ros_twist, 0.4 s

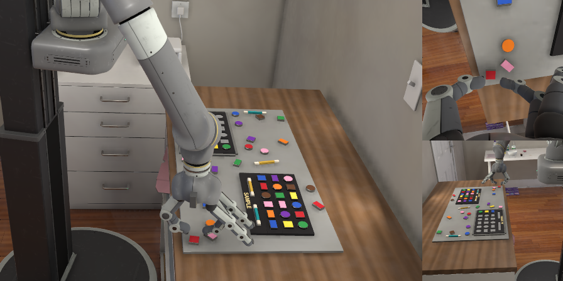R 451 -403 39, 6 0 -100, 100 0 6, 28, tips 0 -27 158, 30 125 157, 0 25 160, -30 125 157. Base. Camera 517 -1406 899, -4 86 -52, 99 10 8

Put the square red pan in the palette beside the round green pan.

twist: {linear: {x: -0.002, y: 0.002, z: -0.042}, angular: {x: 0.00, y: 0.00, z: 0.04}}
gripper: {position: 0.028}
thumb: {thumb_x: 0.000, thumb_y: 0.000, thumb_z: 0.000}
index: {index_x: 0.000, index_y: 0.000, index_z: 0.000}
middle: {middle_x: 0.000, middle_y: 0.000, middle_z: 0.000}
ring: {ring_x: 0.000, ring_y: 0.000, ring_z: 0.000}
cmd_vel: {linear: {x: 0.000, y: 0.000}, angular: {z: 0.000}}
